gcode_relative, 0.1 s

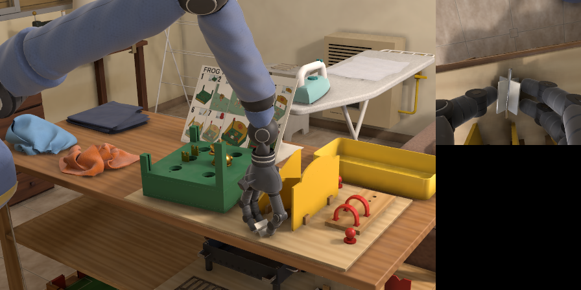R 319 -796 32, 0 0 -100, 55 83 1, 29, tips 0 -26 175, 15 26 177, -15 27 177. Base. Camera -1088 -1122 807, 89 28 -35, 29 -96 -4

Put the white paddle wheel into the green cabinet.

G91 G1 X0.0 Y0.0 Z0.0 A0.0 B0.0 C0.0 S26.8
M100 (thumb) 0.0 1.8 0.1
M100 (index) 0.0 -2.0 0.6
M100 (middle) 0.0 -1.2 0.8
